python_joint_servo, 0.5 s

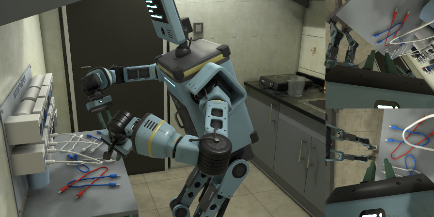R joints 102 35 -78 103 107 -83 -41, 429 -74 988, -27 38 -89, 93 34 -14, 25. L joints 68 68 -43 117 104 -73 85, 432 247 987, 7 -61 -79, 69 -55 48, 26. Torso joints 446. Base. Camera 529 1377 1532, -23 -92 -31, -97 25 -1
right.servo_j([1.777, 0.616, -1.370, 1.799, 1.864, -1.446, -0.722])
right.gripper.move(0.025)
left.servo_j([1.189, 1.179, -0.752, 2.039, 1.810, -1.276, 1.485])
left.gripper.move(0.026)
torso.move(0.446)
base.move(0.000, 0.000, 0.000)

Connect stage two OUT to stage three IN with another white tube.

right.servo_j([1.650, 0.463, -1.458, 1.515, 1.764, -1.616, -1.653])
left.servo_j([1.191, 1.179, -0.753, 2.037, 1.811, -1.280, 1.483])
